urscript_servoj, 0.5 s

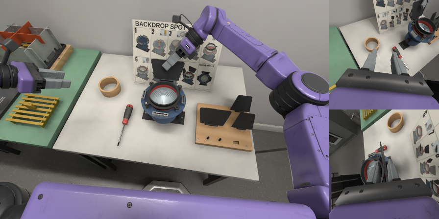R joints 88 15 95 53 102 96 -71, 581 32 986, -28 67 -69, 90 -6 -42, 22. L joints 79 109 102 120 111 58 -61, 453 382 1012, 55 -53 -65, -69 -72 0, 42. Torso joints 715. Base. Head 4 59. Camera 118 6 1415, 51 4 -86, 8 -100 0
servoj([1.5316, 0.2536, 1.6518, 0.9225, 1.7742, 1.6770, -1.2393]) # right
rq_move(194) # right
servoj([1.3732, 1.9048, 1.7804, 2.0971, 1.9428, 1.0053, -1.0593]) # left
rq_move(142) # left
set_torso([0.715])
set_base([0.000, 0.000, 0.0000])
set_head([0.0784, 1.0286])

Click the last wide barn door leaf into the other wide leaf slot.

servoj([1.6736, 0.2660, 1.5567, 0.6887, 1.7227, 2.0191, -1.5339]) # right
set_base([0.000, 0.000, -0.0001])
